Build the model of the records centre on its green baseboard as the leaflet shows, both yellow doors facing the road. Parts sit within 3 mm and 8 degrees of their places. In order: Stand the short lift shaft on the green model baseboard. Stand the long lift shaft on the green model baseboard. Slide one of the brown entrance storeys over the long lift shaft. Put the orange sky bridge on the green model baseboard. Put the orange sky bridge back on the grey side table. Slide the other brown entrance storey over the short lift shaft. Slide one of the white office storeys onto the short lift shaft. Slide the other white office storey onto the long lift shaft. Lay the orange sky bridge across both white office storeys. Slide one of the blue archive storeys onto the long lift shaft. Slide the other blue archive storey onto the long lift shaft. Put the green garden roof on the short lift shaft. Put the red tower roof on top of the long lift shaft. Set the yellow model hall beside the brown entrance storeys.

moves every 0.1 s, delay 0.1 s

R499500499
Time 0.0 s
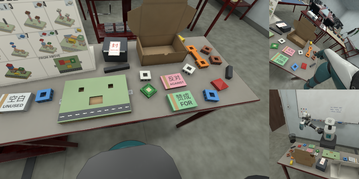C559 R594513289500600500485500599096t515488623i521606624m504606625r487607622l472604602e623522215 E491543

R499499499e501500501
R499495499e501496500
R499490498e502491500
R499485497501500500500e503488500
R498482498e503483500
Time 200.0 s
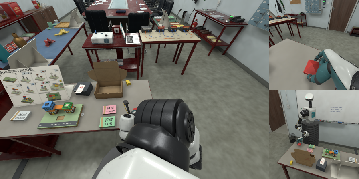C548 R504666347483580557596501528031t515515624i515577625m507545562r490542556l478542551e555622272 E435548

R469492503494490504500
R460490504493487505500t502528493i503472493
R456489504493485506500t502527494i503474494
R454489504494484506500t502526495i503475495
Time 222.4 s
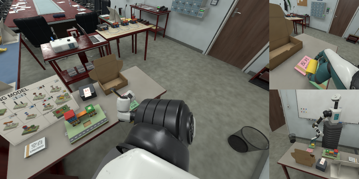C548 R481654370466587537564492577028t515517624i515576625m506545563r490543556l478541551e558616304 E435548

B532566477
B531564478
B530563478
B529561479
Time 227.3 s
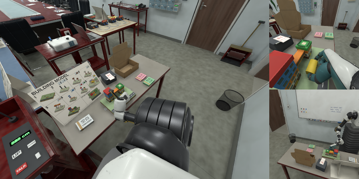C548 R469669380455580539565500576028t515518624i515576625m506545563r490543556l478541551e541624298 E435548

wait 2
Rt501519496i502481496
Rt500506499i500493499
Rt500499500i500501500
Rt500497500i500503500
Rt500496500i500505500
Rt500492500i500508500m500499505r500500503l500499501
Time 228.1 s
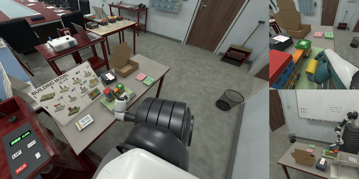C548 R469670380455580539565500576031t516515624i515579625m506545563r490543556l478541551e541624298 E435548

Rt499492500i500505500m500499506r500499504l501498505
Rt499493500i500502500m500500506r500498507l500499504
R500499499m500500506r500499504l500499503
R502493497t499498500m500500505r499501503l500500502
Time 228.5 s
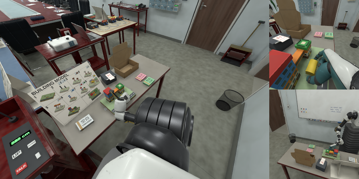C548 R469670380455580539565500576042t515508624i515585626m506544569r490541561l478540555e541624298 E435548

R505484494t500502500r500500502
R509475491501500502500t500503500m500500502r500500502l501500502
R513469488502500502500t500503500
R520465482502499502500r500499501l500500502
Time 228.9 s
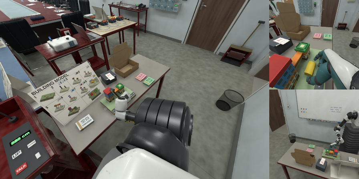C548 R472663378454579540565500576042t515507624i515585626m506544574r490541564l478539557e547621300 E435548

R525463476r500499501
R525465474501499500500r500499501
R522470477501499498500
R515479483501499497500
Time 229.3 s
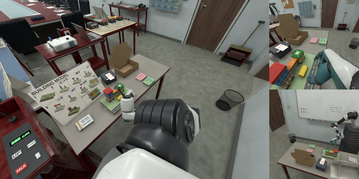C548 R481648369452577541565499576040t515509624i515585626m506544574r490540566l478539559e564607306 E435548

R509488490501499497500
R504495495
hold
hold
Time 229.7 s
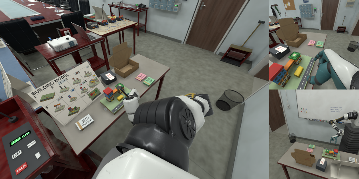C548 R487641364454579541563496577040t515509624i515585626m506544574r490540566l478539559e570595314 E435548

hold
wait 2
R498501500
hold
hold
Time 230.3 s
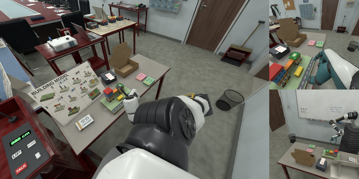C548 R486641364454579541563496577040t515509624i515585626m506544574r490540566l478539559e570595313 E435548

hold
hold
hold
hold
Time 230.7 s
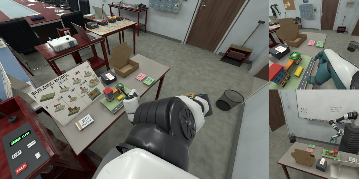C548 R486641364454579541563496577040t515509624i515585626m506544574r490540566l478539559e570595313 E435548

hold
hold
hold
hold
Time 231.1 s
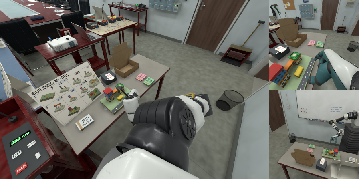C548 R486641364454579541563496577040t515509624i515585626m506544574r490540566l478539559e570595313 E435548

done
